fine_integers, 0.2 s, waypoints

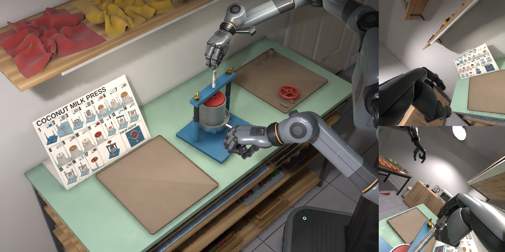R 638 -116 1139, 17 44 -88, 33 82 47, 24, tips 16 26 123, 25 67 125, 6 65 124, -13 41 59. L 489 397 1233, 34 0 -94, -94 0 -34, 24, tips 17 -18 124, 26 -74 125, 6 -44 75, -13 -40 66. Base. Camera 430 1316 2236, 15 -70 -70, -98 -21 0
63797,-11558,113936,5557,29108,7290,2412,1551,2553,12264,2533,6686,12453,560,6545,12376,-1329,4058,5930,48925,39732,123287,-20289,20377,-3557,2399,1666,-1841,12362,2598,-7386,12484,560,-4393,7493,-1313,-4041,6638,0,0,0

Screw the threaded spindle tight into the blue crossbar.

63874,-11507,114063,2138,30092,7631,1774,1653,2853,12361,2533,6188,12453,560,6190,12473,-1336,4010,6686,48960,39867,123173,-20300,20383,-3563,2445,1676,-1780,12360,2538,-7350,12479,560,-4393,7504,-1319,-4040,6648,0,0,2
